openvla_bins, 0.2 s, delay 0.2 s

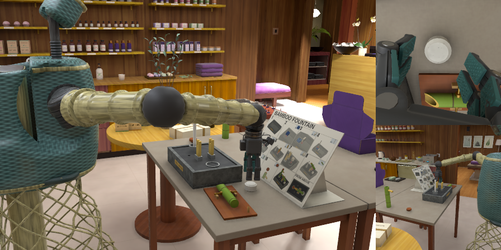R 248 186 1376, 0 97 26, -4 26 -97, 74. Base. Camera 606, 0 -97 -26

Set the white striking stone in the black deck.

128 143 132 127 129 127 168 128 128 128
